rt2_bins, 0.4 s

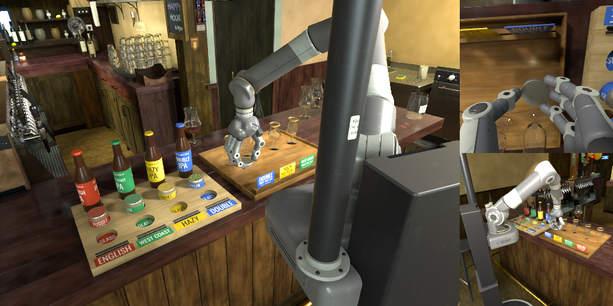R 572 73 80, 0 1 -100, -18 98 1, 54, tips 0 -41 176, 30 22 178, 0 36 178, -30 19 178. Base. Camera -376 403 622, 85 -25 -46, -29 -95 -4

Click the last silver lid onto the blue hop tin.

0 118 204 134 128 128 165 190 128 128 128 128 128 128 128 128 128 128 128 128 128 128 128
